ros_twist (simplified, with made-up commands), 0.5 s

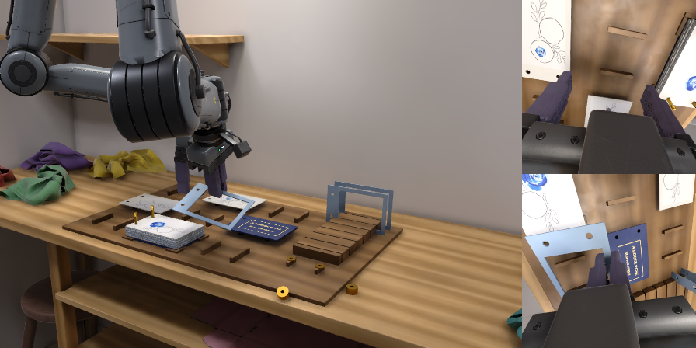R 255 -18 124, 25 27 -93, 84 42 35, 8. L 281 141 92, -1 -1 -100, -89 -46 1, 94. Base. Camera -214 -990 452, 49 83 -27, 86 -51 0

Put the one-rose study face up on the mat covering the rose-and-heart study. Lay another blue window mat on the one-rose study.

right_twist: {linear: {x: -0.036, y: 0.091, z: -0.019}, angular: {x: -0.24, y: 0.22, z: -0.01}}
right_gripper: {position: 0.000}
left_twist: {linear: {x: 0.175, y: 0.090, z: -0.038}, angular: {x: 0.01, y: 0.00, z: -0.02}}
left_gripper: {position: 0.094}
cmd_vel: {linear: {x: 0.000, y: 0.000}, angular: {z: 0.000}}
